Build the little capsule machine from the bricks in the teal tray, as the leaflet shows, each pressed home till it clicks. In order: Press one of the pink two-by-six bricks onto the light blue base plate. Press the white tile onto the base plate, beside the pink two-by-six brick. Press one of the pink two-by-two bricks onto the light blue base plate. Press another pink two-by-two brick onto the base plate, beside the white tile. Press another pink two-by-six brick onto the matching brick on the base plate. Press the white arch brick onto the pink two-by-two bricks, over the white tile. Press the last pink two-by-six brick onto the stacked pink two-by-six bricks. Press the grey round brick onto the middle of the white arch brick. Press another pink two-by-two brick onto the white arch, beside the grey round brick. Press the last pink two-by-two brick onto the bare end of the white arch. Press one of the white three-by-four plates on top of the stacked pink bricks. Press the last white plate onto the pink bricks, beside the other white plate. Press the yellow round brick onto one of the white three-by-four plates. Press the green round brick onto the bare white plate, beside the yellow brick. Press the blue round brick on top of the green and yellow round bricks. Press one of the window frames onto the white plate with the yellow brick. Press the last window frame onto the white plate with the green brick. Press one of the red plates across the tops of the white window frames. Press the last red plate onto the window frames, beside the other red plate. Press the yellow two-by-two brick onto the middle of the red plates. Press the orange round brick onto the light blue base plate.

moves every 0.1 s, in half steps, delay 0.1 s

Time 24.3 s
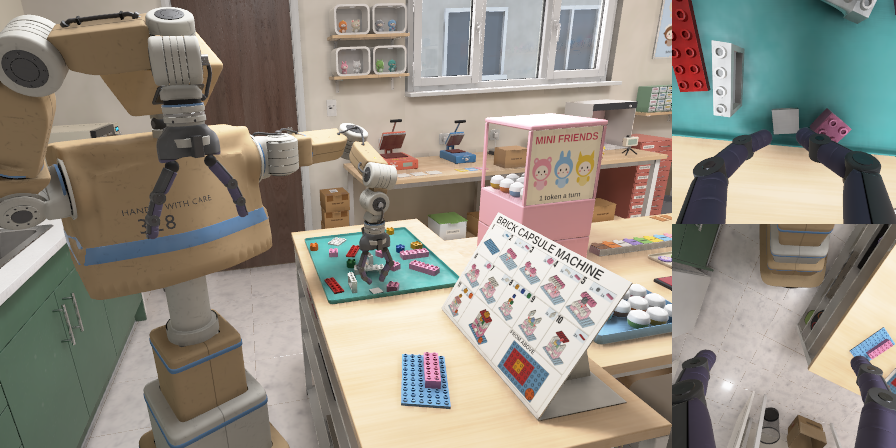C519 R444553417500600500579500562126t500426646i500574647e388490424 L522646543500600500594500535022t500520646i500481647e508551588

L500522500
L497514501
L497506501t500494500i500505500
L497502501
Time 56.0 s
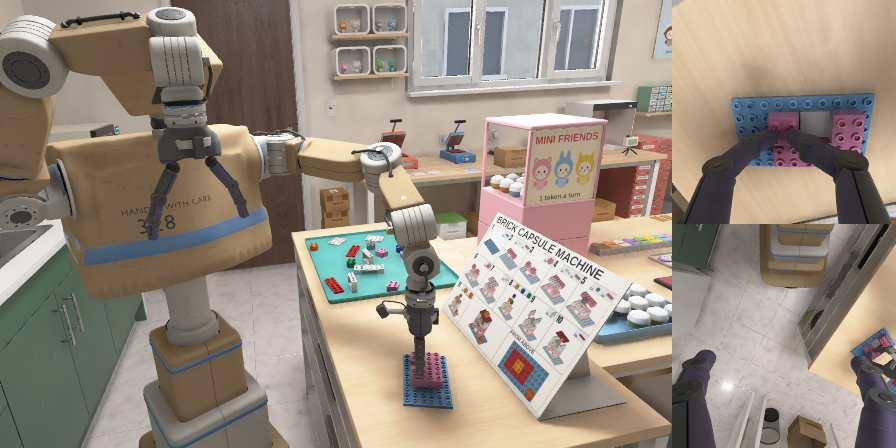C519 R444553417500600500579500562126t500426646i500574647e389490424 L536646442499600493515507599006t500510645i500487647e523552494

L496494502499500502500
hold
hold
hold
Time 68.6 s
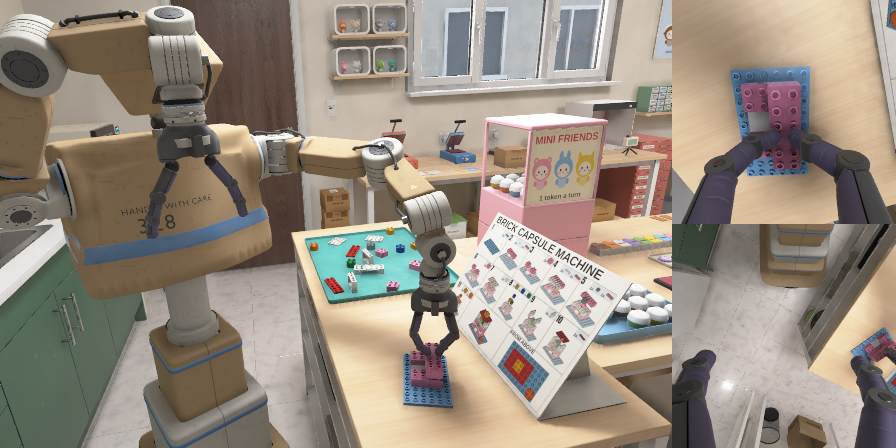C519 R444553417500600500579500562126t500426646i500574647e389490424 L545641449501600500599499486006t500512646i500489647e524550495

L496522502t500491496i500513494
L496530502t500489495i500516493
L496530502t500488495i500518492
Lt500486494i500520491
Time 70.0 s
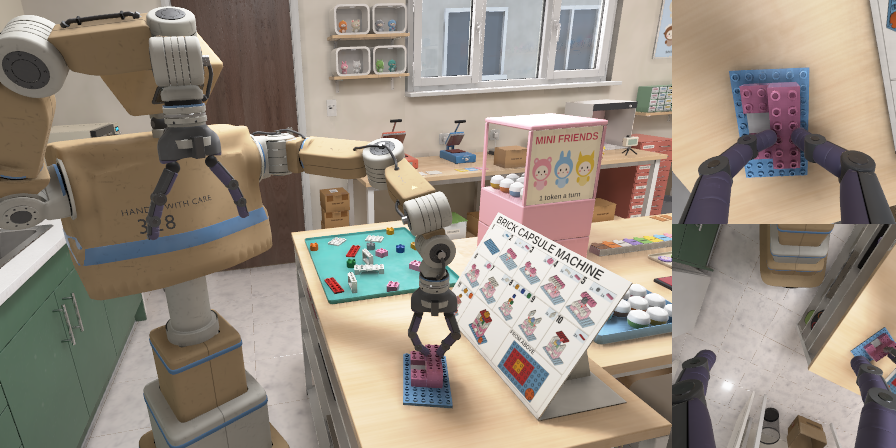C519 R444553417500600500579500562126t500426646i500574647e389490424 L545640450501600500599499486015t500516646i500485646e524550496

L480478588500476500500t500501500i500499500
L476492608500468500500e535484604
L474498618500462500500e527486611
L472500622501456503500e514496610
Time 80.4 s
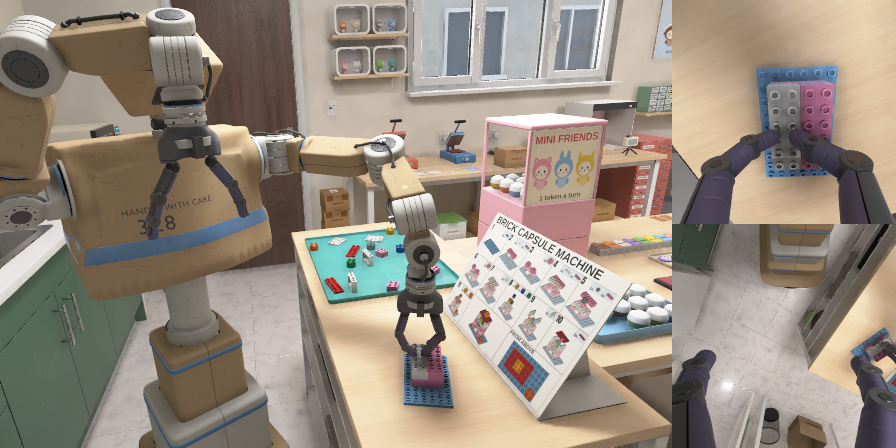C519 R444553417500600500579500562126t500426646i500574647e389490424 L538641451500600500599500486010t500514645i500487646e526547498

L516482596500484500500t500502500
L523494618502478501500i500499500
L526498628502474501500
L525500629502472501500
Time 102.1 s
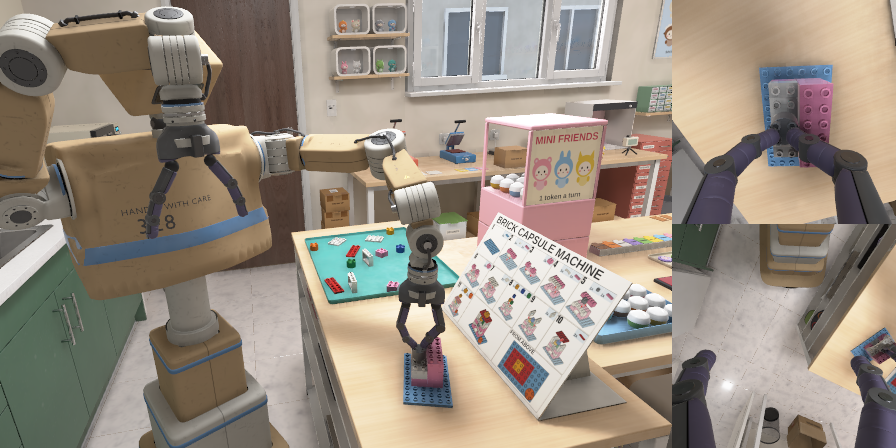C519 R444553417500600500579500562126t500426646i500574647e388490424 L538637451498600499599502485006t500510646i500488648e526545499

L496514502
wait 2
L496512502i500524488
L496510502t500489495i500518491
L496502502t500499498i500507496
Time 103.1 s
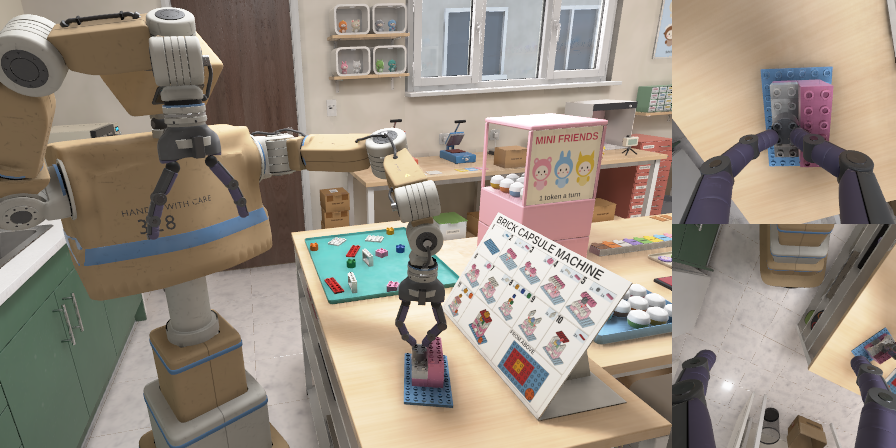C519 R444553417500600500579500562126t500426646i500574647e388490424 L538634453498600499599502485014t500516646i500485647e527543502

L494486593500504500500
L494500613500506500500i500499500e527494602
L495508623502508501500e519498606
L494508627502510501500
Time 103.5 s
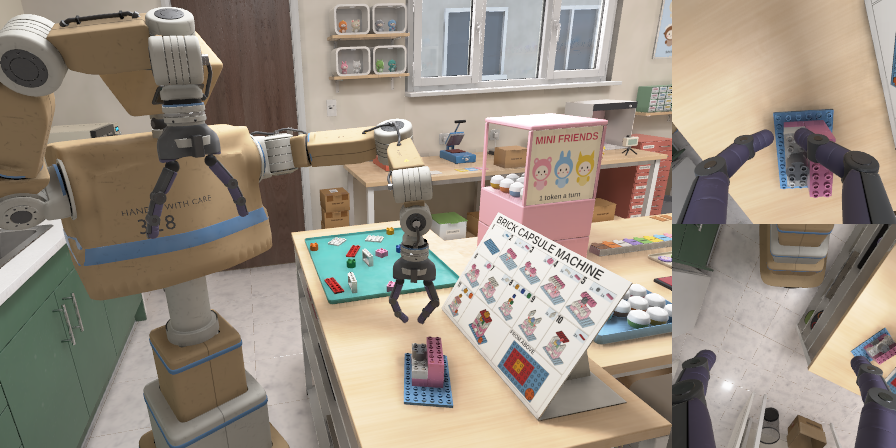C519 R444553418500600500579500562126t500426646i500574647e388490424 L538633472499600498598501481019t500518646i500482646e532541519

L494508627502510501500
L493510626502510501500
L492510624503510499500
L494510627503510499500
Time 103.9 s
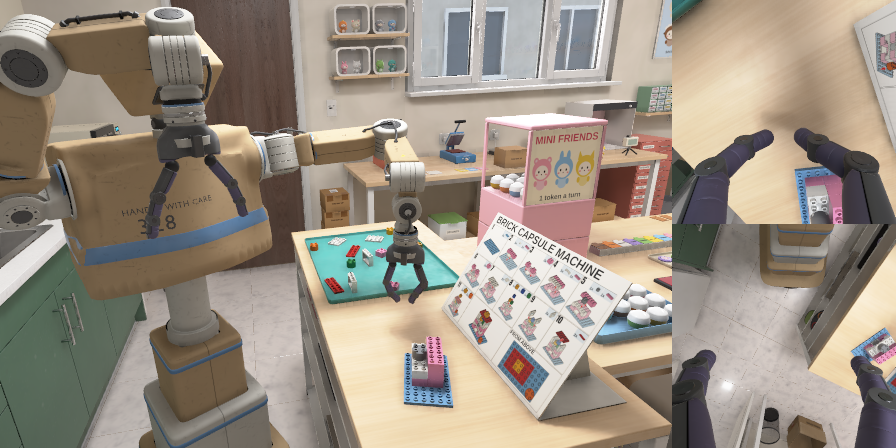C519 R444553417500600500579500562126t500426646i500574647e388490424 L537636500499600499597501474019t500518646i500482646e533544545

L494508627501510498500
L494508625501508498500
L493510619502508501500
L493508608502506501500e440514580
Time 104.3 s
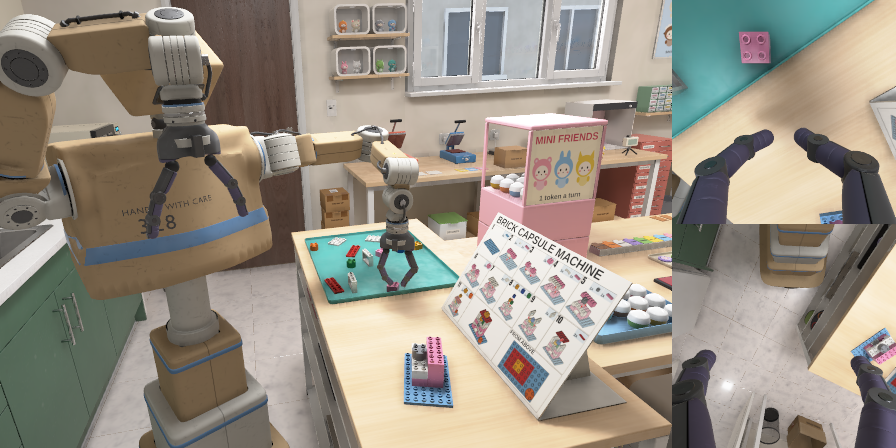C519 R444553418500600500579500562126t500426646i500574647e388490424 L536638527499600499594500467019t500518646i500482646e522550572

L495504591501504498500e448496561
L496502565e467486538
L498500538501502498500e485486519
L499498516
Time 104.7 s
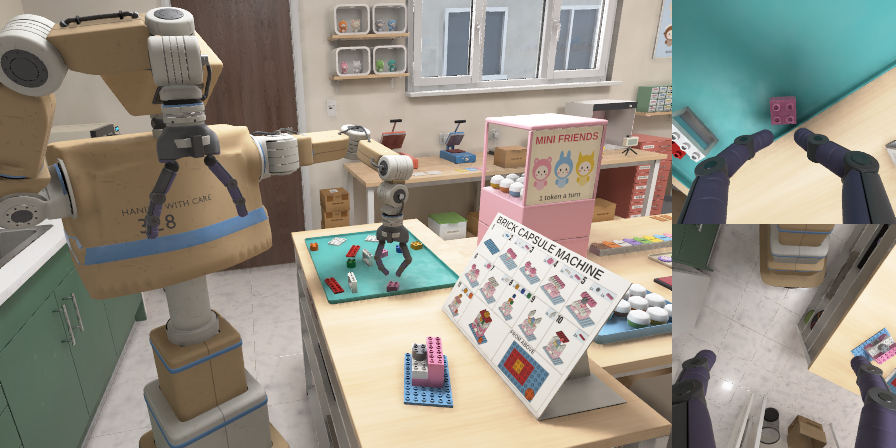C519 R444553417500600500579500562126t500426646i500574647e388490424 L535640545500600499593500464019t500518646i500482646e509550587

hold
L497498501
hold
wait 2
L499510502
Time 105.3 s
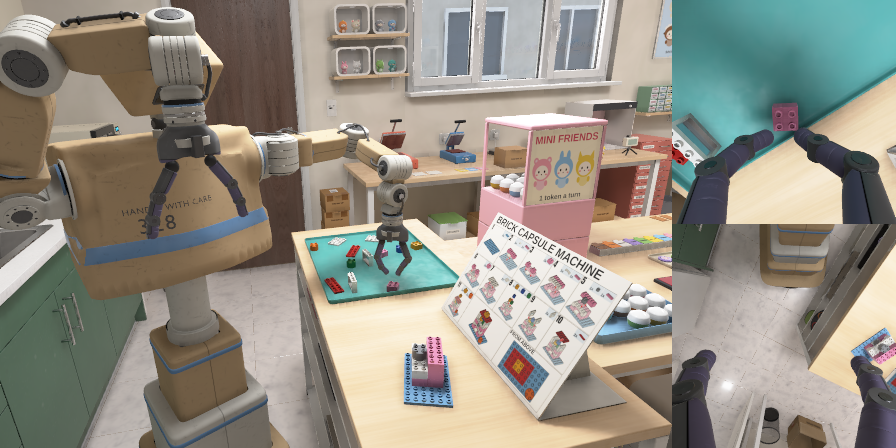C519 R444553417500600500579500562126t500426646i500574647e388490424 L535640546500600499593500464019t500518646i500482646e509550587

L499524502503500499500
L499526502
L499522502t500496500i500504500
L499514502
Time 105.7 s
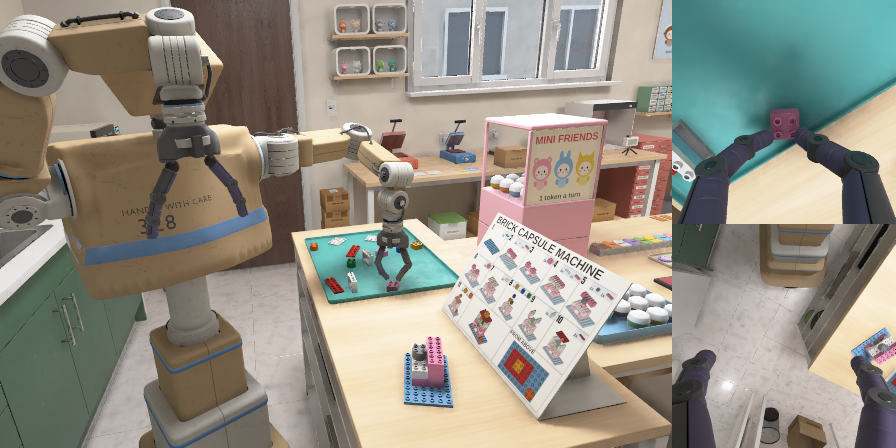C519 R444553417500600500579500562126t500426646i500574647e388490424 L536646546500600501593501464017t500517646i500483646e511550585

L497508501t500496500i500504500
Lt500496500i500504500
L497498501t500496500i500504500
Lt500496500i500504500
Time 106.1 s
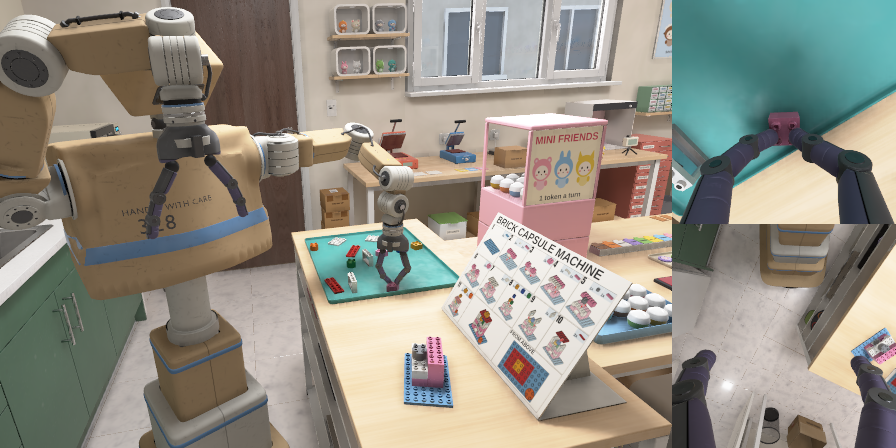C519 R444553417500600500579500562126t500426646i500574647e388490424 L536648546500600501593500464007t500511646i500488647e511550585

Lt500496500i500499500
Lt500498499i500504498
Lt500493496i500513494
L497496501t500488494i500522490
L497486498t500485493i500523489
L497476493t500487494i500520491
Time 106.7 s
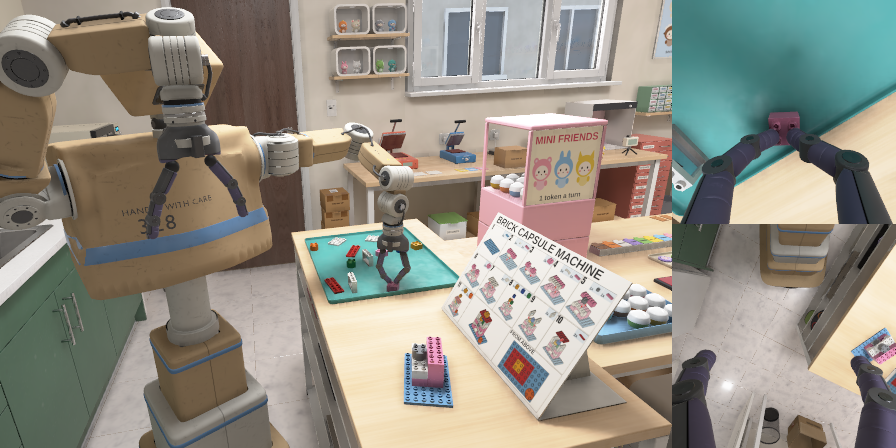C519 R444553417500600500579500562126t500426646i500574647e388490424 L536647546500600501593500464006t500511646i500488647e511550585

L497468476500498500500t500492497i500513495
L498466454t500494497i500511495
L499474438500496500500t500493497i500512495
L501482428i500511495
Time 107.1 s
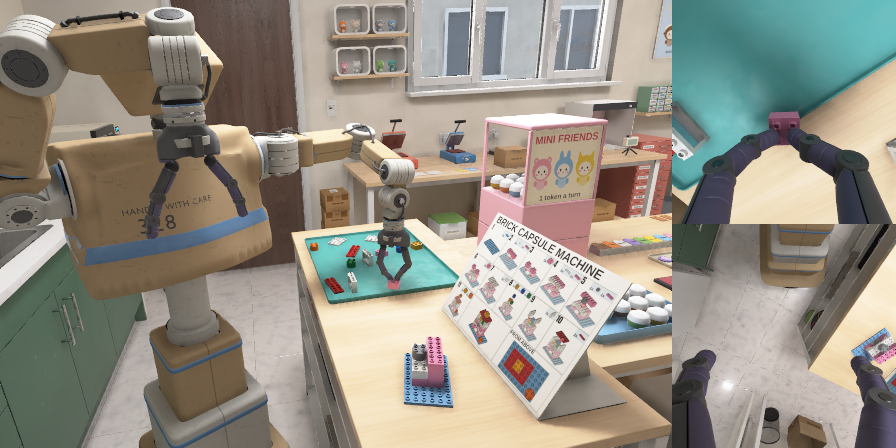C519 R444553417500600500579500562126t500426646i500574647e388490424 L536641539500600500594500465006t500511646i500488647e513550583

L500486427500496500500t500493497
L500486427500494500500
L498486426500494500500
L498486426499494502500
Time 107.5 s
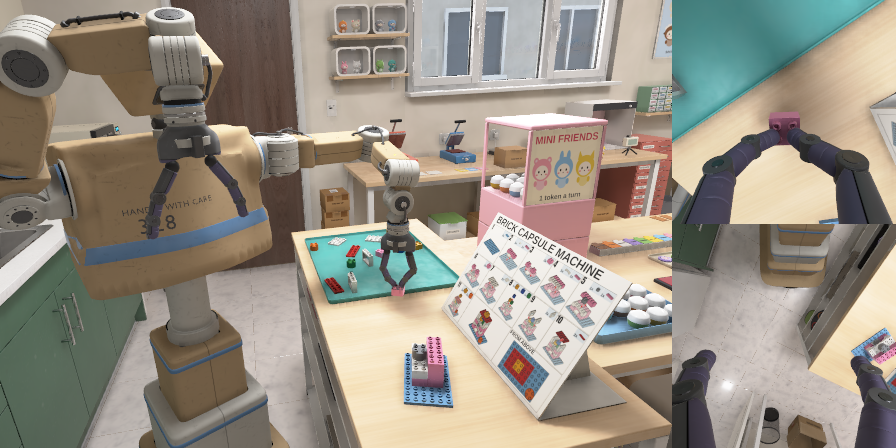C519 R444553417500600500579500562126t500426646i500574647e388490424 L537639523500600501595500469006t500511646i500488647e522550571

L498486426500494500500
L499486424500494500500
Re503502502 L500486427498494499500e525488429
L500486427498494499500e522480430
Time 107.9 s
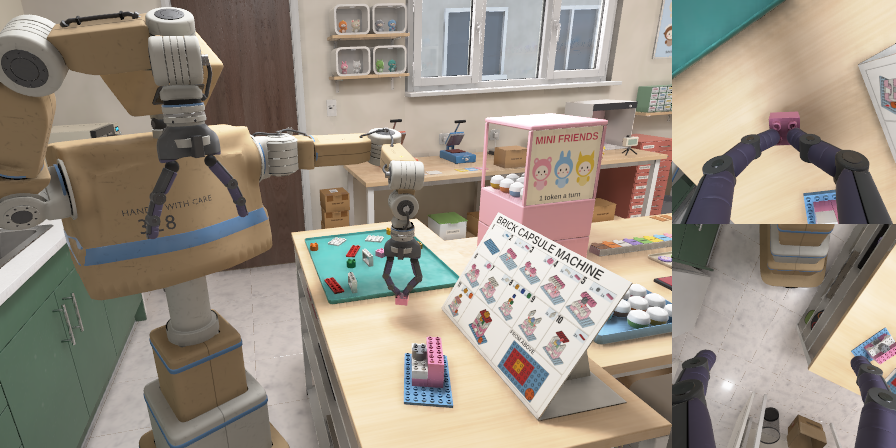C519 R444553417500600500579500562126t500426646i500574647e388490424 L537636506499600501596501474006t500511646i500488647e529550557

L500486427500496500500e516478424
L498486426500494500500e512474420
L500486427498494499500e505474423
L500486427498494499500e500476422
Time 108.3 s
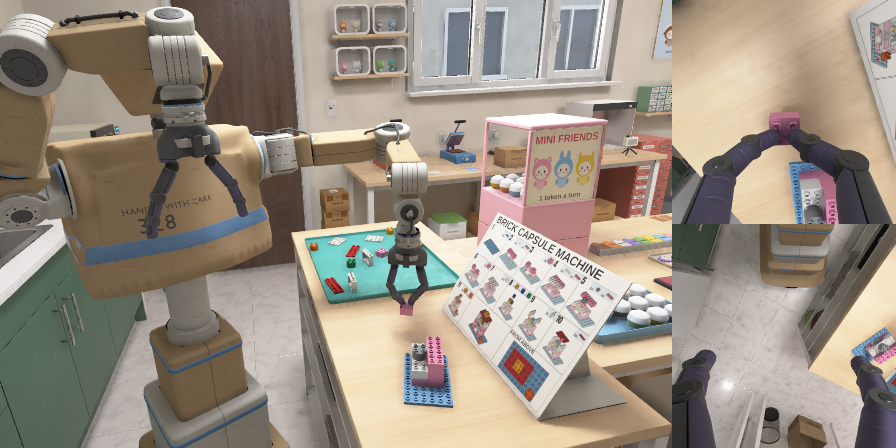C519 R444553417500600500579500562126t500426646i500574647e388490424 L538634488500600501598501478006t500511646i500488647e534544536

L500484427498494499500e496476422
L499484428498496499500
L499486428500496500500
L499486428500496500500
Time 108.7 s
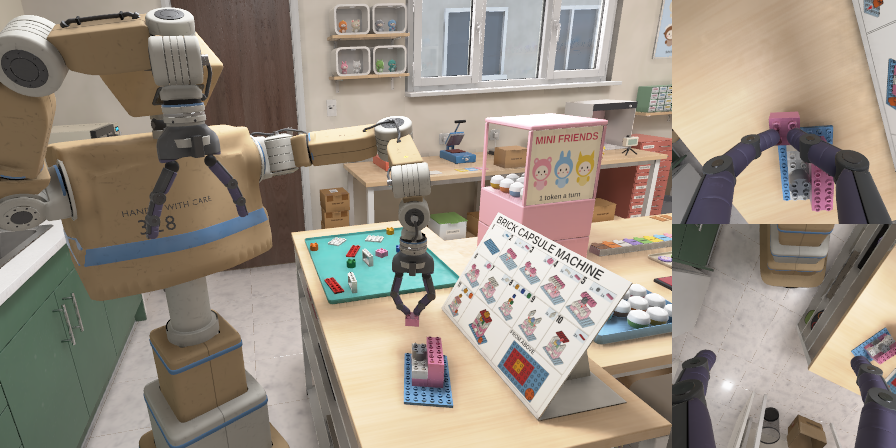C519 R444553417500600500579500562126t500426646i500574647e388490425 L538631472499600500598501482006t500511646i500488647e532540520

L497488437498496499500
L498490450
L500490466498498499500
L498492479
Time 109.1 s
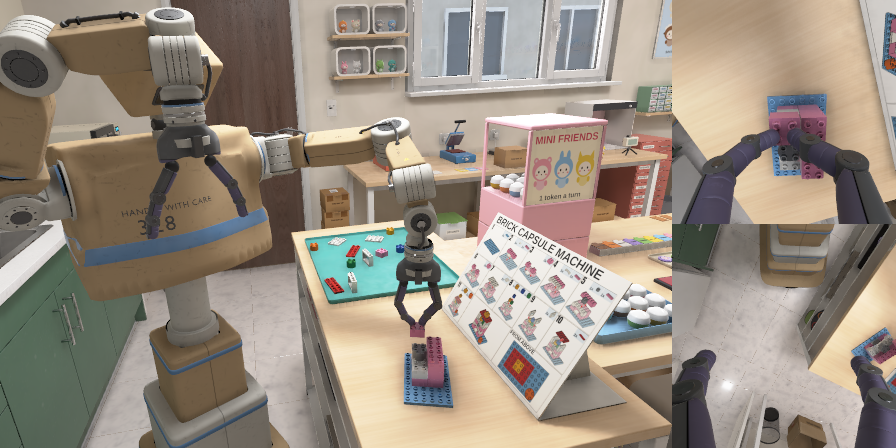C519 R444553417500600500579500562126t500426646i500574647e388490425 L539630461499600500599501484006t500511646i500488647e530540511

L497496491
hold
hold
hold
L497506505501500498500
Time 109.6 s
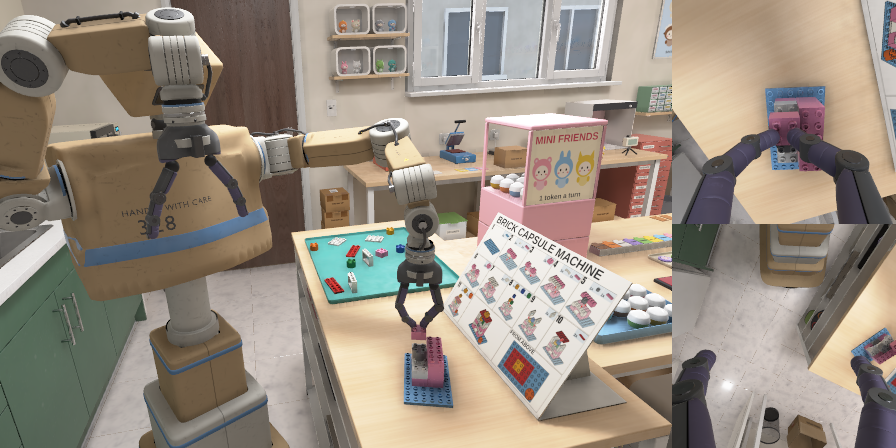C519 R444553417500600500579500562126t500426646i500574647e388490425 L539630459500600500599500484006t500511646i500488647e529540508

L497516505499500497500
L497522501
L498522499
L498514499
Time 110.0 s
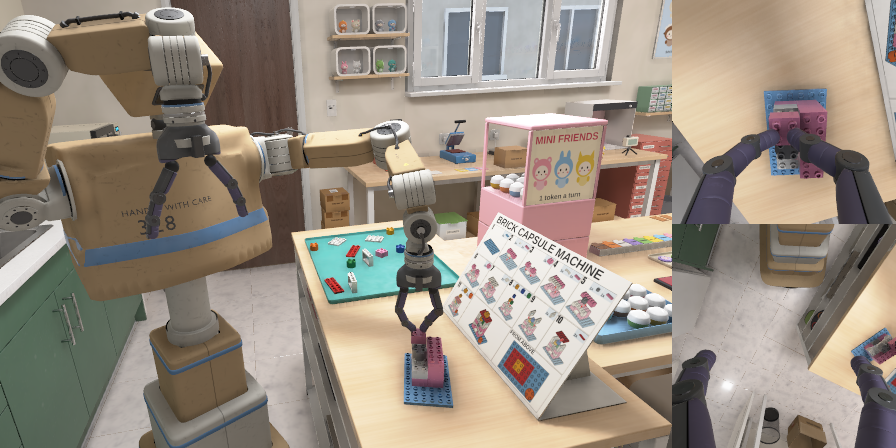C519 R444553417500600500579500562126t500426646i500574647e388490425 L539633459501600500599499485006t500511646i500488647e530542508

L498508499
L497504501
L497506501
L497514501
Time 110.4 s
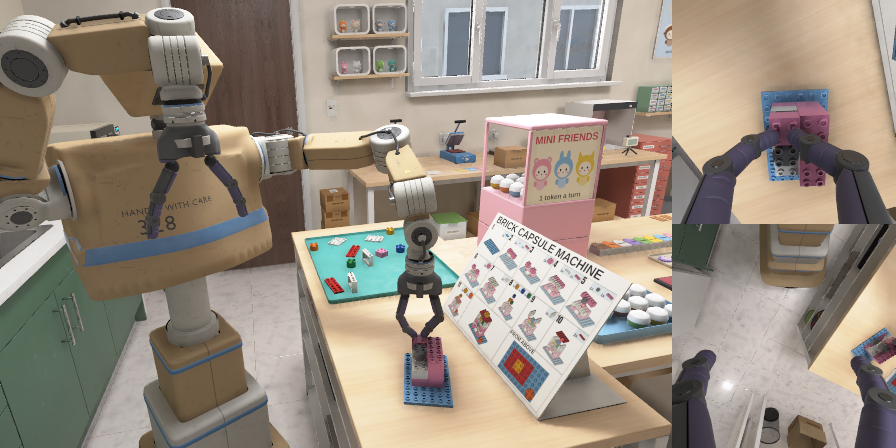C519 R444553417500600500579500562126t500426646i500574647e388490425 L539636459501600500599499484006t500511646i500488647e529544507

L496522502i500512495
L498520503t500491496i500514494
Lt500489496i500516494
Lt500488495i500519492
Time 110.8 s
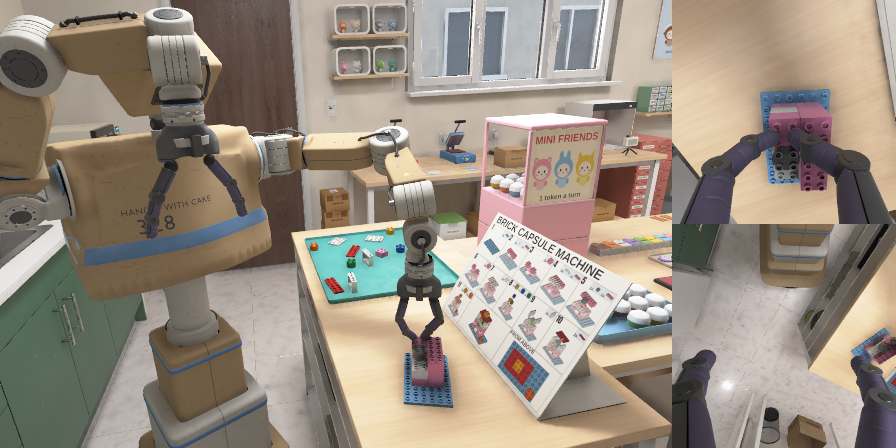C519 R443553418500600500579500562126t500426646i500574647e389490425 L539638459501600499599499484006t500511645i500488646e529545507

Lt500487494i500521491
Lt500486494
L496512502t500490496i500516494
L496510502t500498499i500506498
L498504503t500504500i500498500
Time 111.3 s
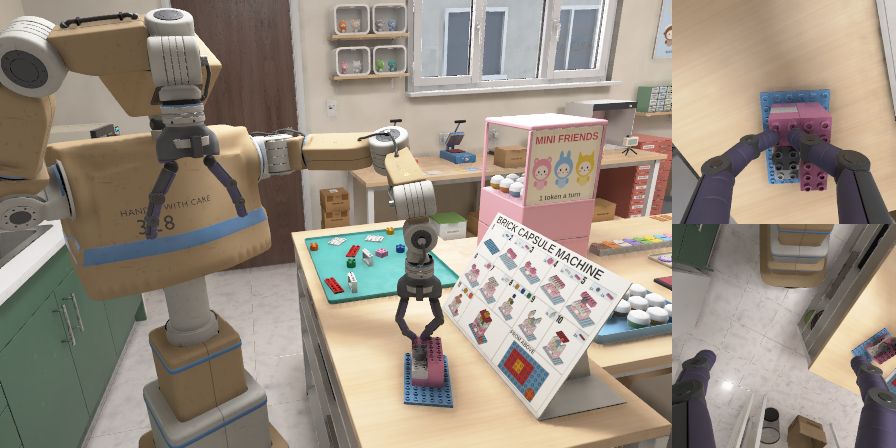C519 R444553417500600500579500562126t500426646i500574647e389490425 L539638459501600499599499485006t500511645i500488646e529545507

L498494503t500505501i500497501
L498478510t500505501i500496501
L497464525501498498500t500507501i500495501
L495474560500494500500t500503500i500497500
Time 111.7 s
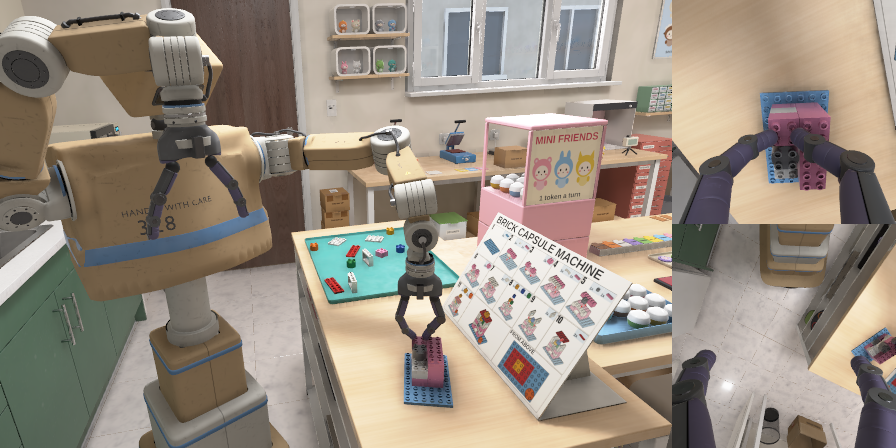C519 R444553417500600500579500562126t500426646i500574647e389490425 L540636460501600500599499484013t500515646i500486646e530544508

L497490595500488500500
L499504616500484500500e518500607
L498510623502484501500
L492512624502482501500
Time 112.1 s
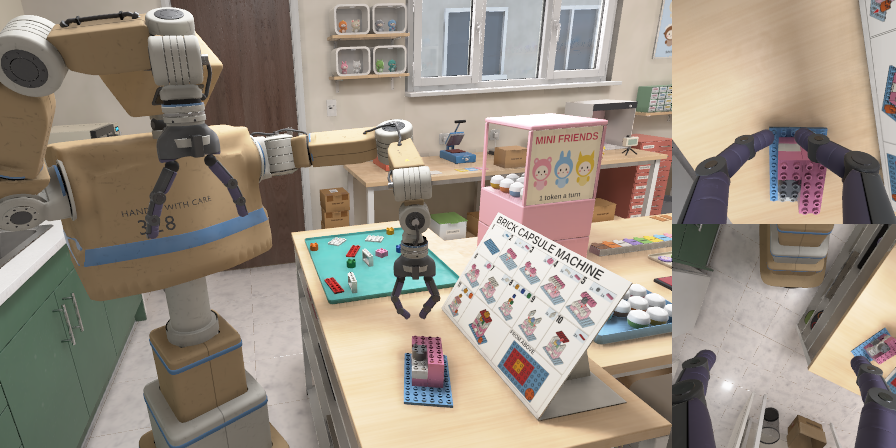C519 R444553418500600500579500562126t500426646i500574647e388490425 L540634478502600499600498493019t500518646i500483646e533542527

L489512624502480501500
L486510625502480501500
L485510626502478501500
L486510629502478501500
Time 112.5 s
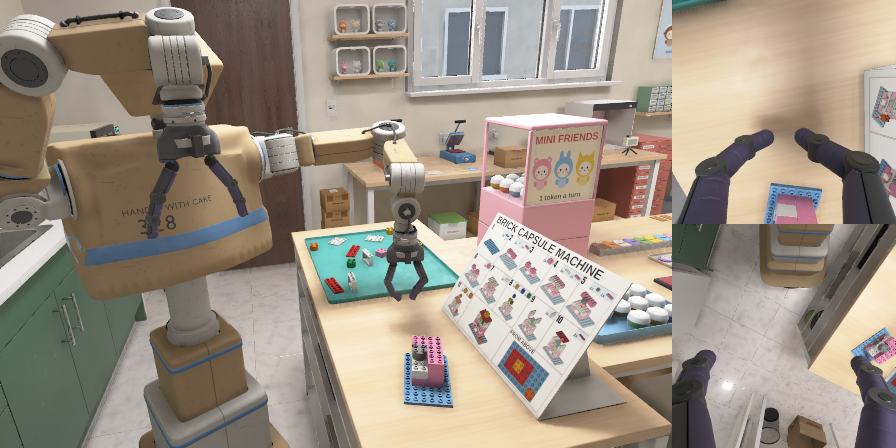C519 R444553417500600500579500562126t500426646i500574647e388490424 L538637505501600500600499507019t500518646i500483646e531546553

L487508627502478501500
L488506623500476500500
L489504624500476500500e424508591
L495500626502476501500e429482575
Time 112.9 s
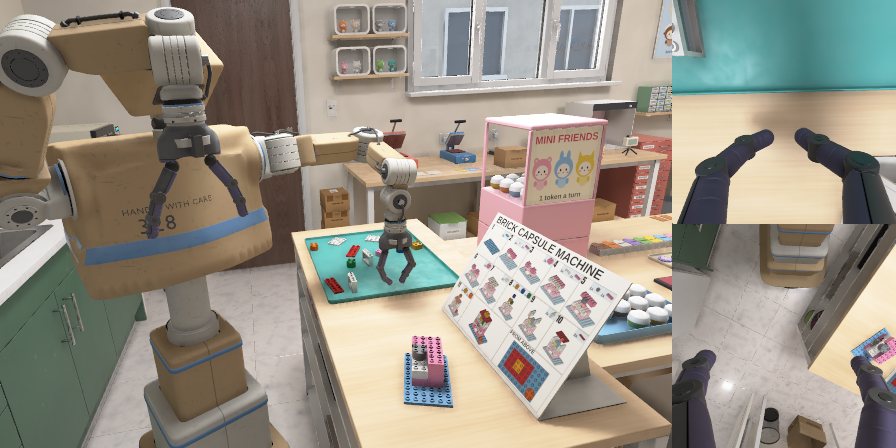C519 R444553417500600500579500562126t500426646i500574647e388490424 L535640533501600499597500525019t500518646i500483646e516552579

Re506502502 L500498626502476501500e435460555
L503498629503478499500e440454544
L504496624501478498500e443466536
L501494628501478498500
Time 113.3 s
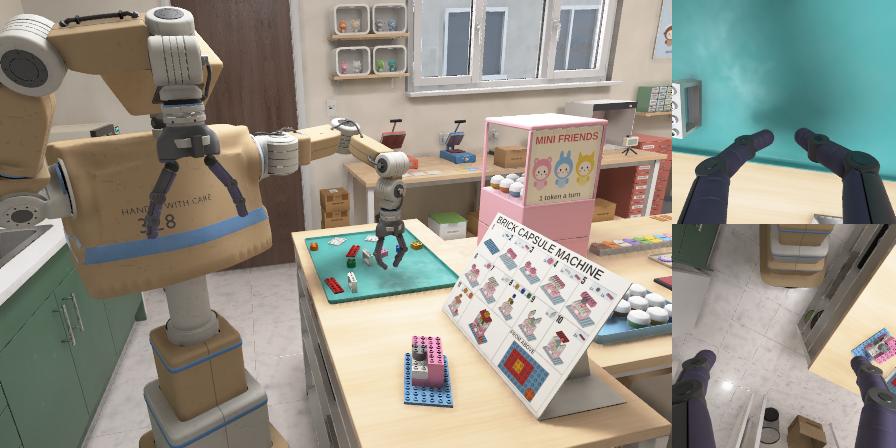C519 R444553417500600500579500562126t500426646i500574647e389490424 L536640565500600500590500543019t500518646i500483646e497544595

L498496625501480498500
L494498627501480498500
L491498625500482500500
L490496610502486501500e485502507
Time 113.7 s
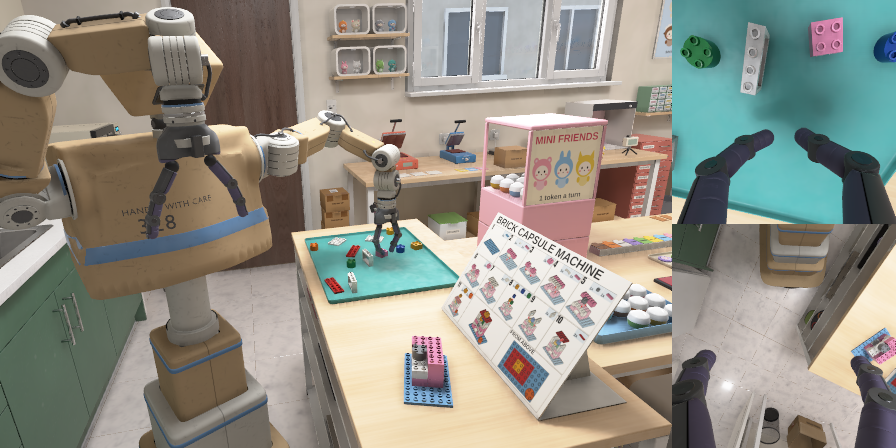C519 R444553417500600500579500562126t500426646i500574647e389490424 L535640590500600500583500555019t500518646i500483646e490541598

L489496592503488499500
L491498562501492498500
L493496539501496498500
L496496517
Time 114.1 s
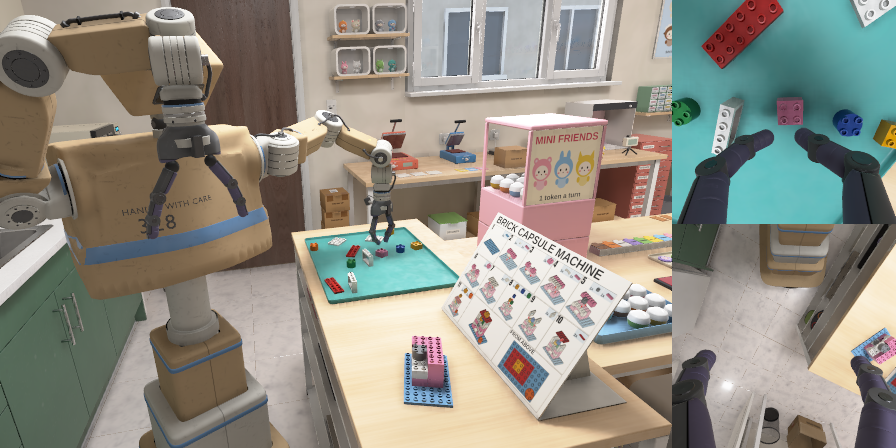C519 R444553417500600500579500562126t500426646i500574647e389490424 L534640611500600500578501563019t500518646i500483646e488541599

hold
hold
hold
hold
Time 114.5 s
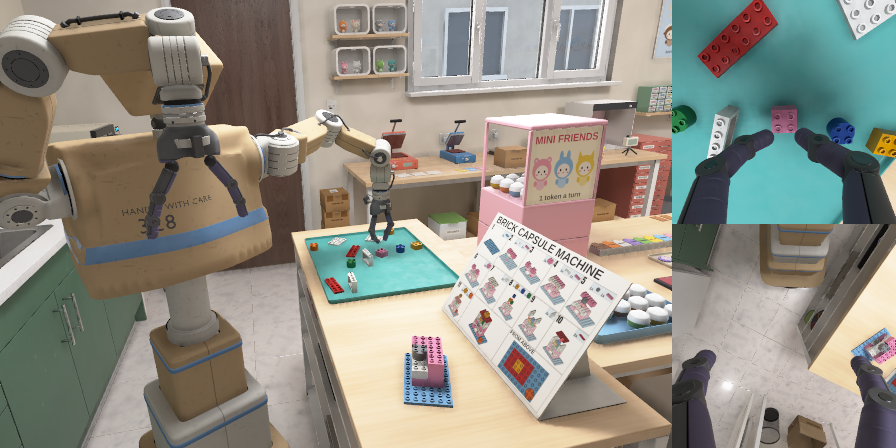C519 R444553417500600500579500562126t500426646i500574647e389490424 L534640612500600500578500563019t500518646i500483646e488541599

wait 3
L497498498
hold
hold
L497496501
L497504501
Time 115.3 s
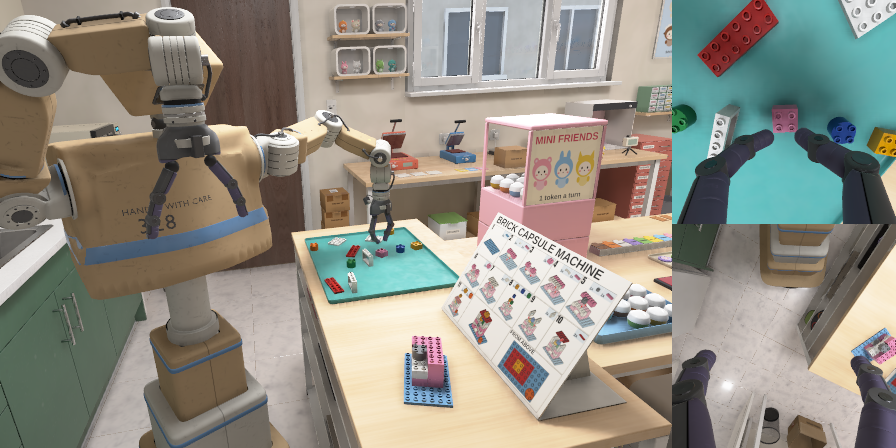C519 R444553417500600500579500562126t500426646i500574647e389490424 L533640612500600500578500563019t500518646i500483646e488541599

L497518501
L498526499500502500500
L498524499
L497516501t500495500i500505500
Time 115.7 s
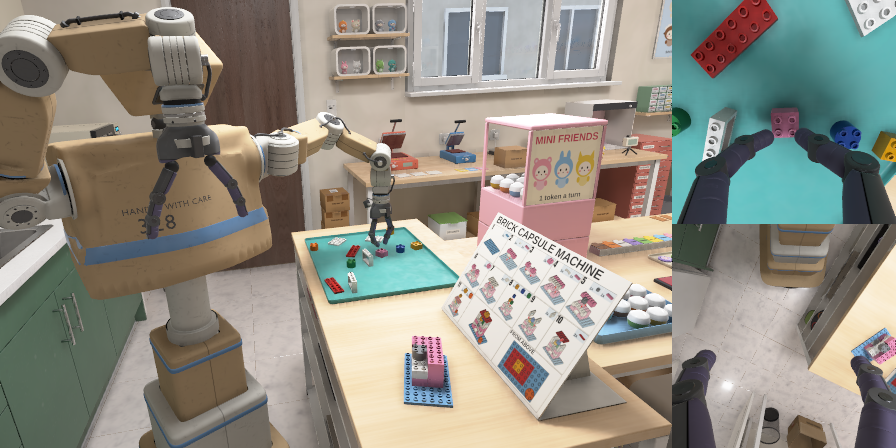C519 R444553417500600500579500562126t500426646i500574647e389490424 L533644612500600500578500562019t500518646i500483646e489544599

L496512499
L496506499t500495500
Lt500495500i500505500
Lt500495500i500505500
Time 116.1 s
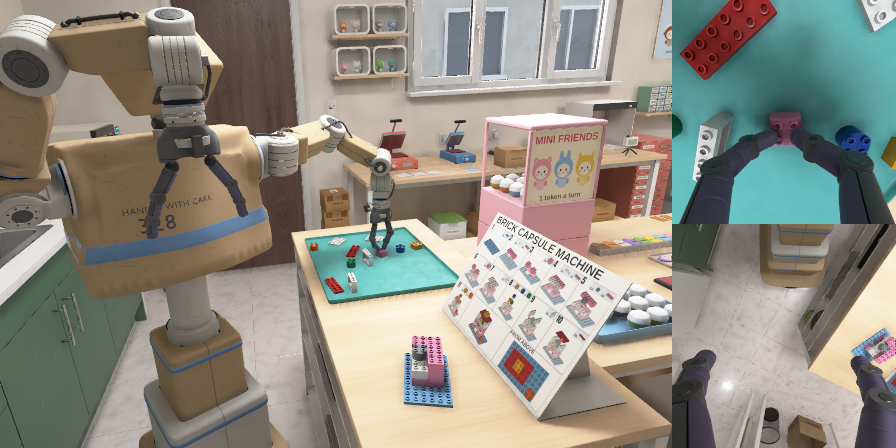C519 R444553417500600500579500562126t500426646i500574647e389490424 L533648612500600500578500562009t500513646i500487646e490545599

Lt500495500i500502500
Lt500499500i500502499
Lt500494497i500510496
Lt500489494i500519491
L498490499t500485492i500524488
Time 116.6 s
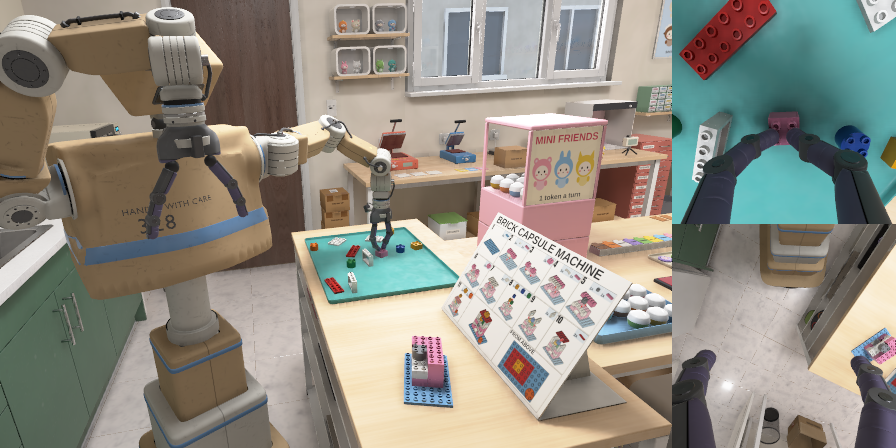C519 R444553417500600500579500562126t500426646i500574647e389490424 L533648612500600500578500562006t500511646i500488647e490545599

L498478496
L495472482
L496472456500498500500
L498482436500496500500
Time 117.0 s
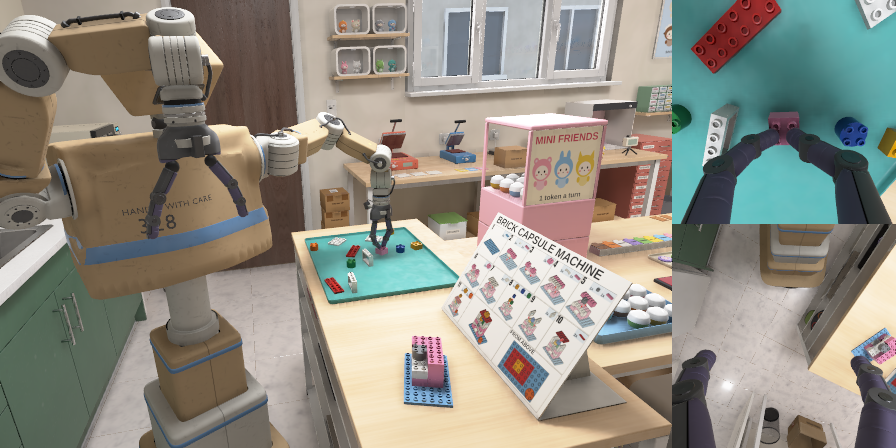C519 R444553417500600500579500562126t500426646i500574647e389490424 L534643607500600500578500562006t500510646i500488647e488542599

L498490426500492500500
L499496421500492500500
L498498423500492500500e513518495
L498498423497492501500
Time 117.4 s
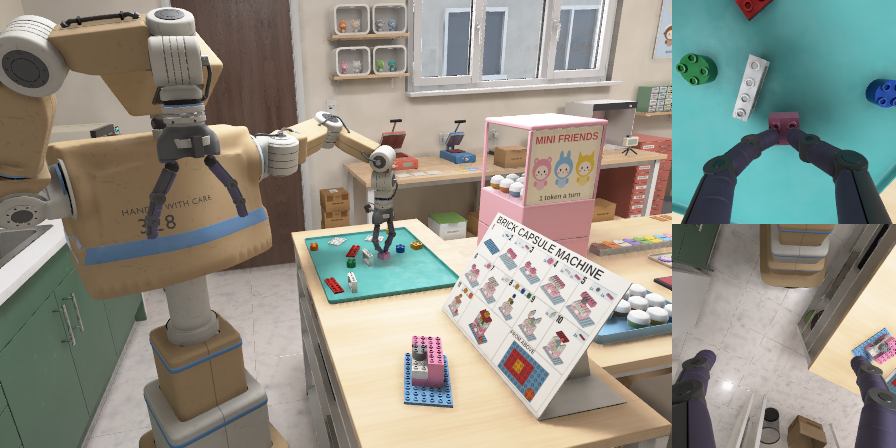C519 R444553417500600500579500562126t500426646i500574647e389490424 L534642592500600501575499566006t500510646i500488647e489542599

L497496420497492501500
L498496418500490500500
L497498420500490500500
L497498420497490501500
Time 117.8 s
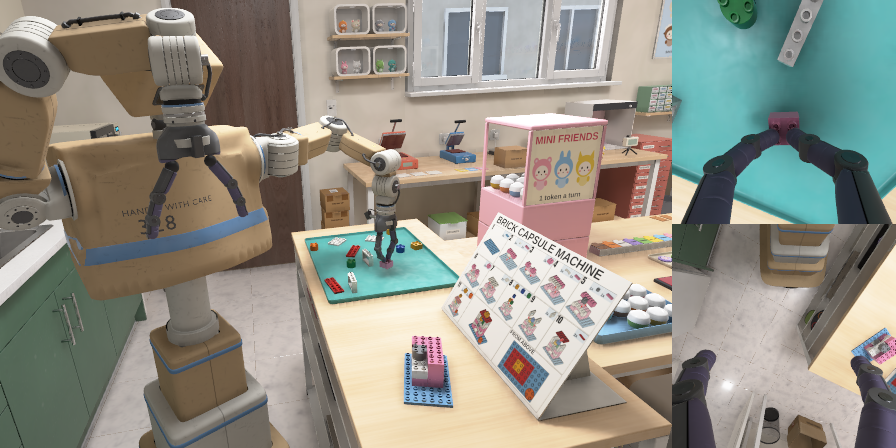C519 R444553417500600500579500562126t500426646i500574647e389490424 L534642572500600501569499572006t500510646i500488647e495546597

L499496421497490501500
L498496423500490500500
L498496423500490500500
L498496418499488502500
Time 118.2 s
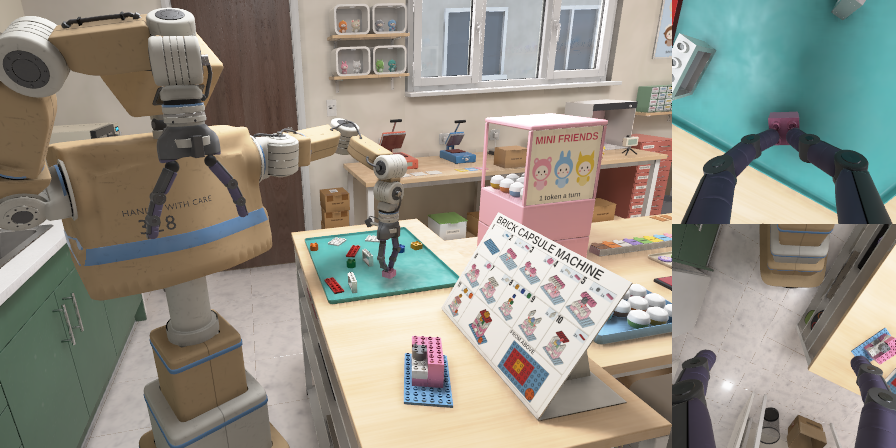C519 R444553417500600500579500562126t500426646i500574647e389490424 L534642555500600501564499577006t500510646i500488647e504547591

L499494421499488502500
L498492423498490499500
L497490420498488499500
L498490423499488502500
